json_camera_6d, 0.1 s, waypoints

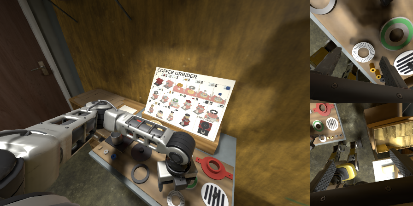R 372 11 1, 0 84 54, 86 27 -43, 110. L 64 286 400, 0 84 54, 99 -7 11, 78. Base. Camera 551, 0 -84 -54
{"right": {"position": [0.372, 0.011, 0.001], "rotation": [0.506, -0.467, 0.725, 0.863, 0.273, -0.426], "gripper": 0.110}, "left": {"position": [0.064, 0.286, 0.400], "rotation": [-0.132, -0.537, 0.833, 0.991, -0.068, 0.113], "gripper": 0.078}, "base": [0.000, 0.000, 0.000]}

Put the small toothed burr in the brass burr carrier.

{"right": {"position": [0.372, 0.011, 0.000], "rotation": [0.506, -0.467, 0.725, 0.863, 0.274, -0.425], "gripper": 0.110}, "left": {"position": [0.077, 0.312, 0.394], "rotation": [-0.126, -0.541, 0.832, 0.992, -0.066, 0.107], "gripper": 0.078}, "base": [0.000, 0.000, 0.000]}
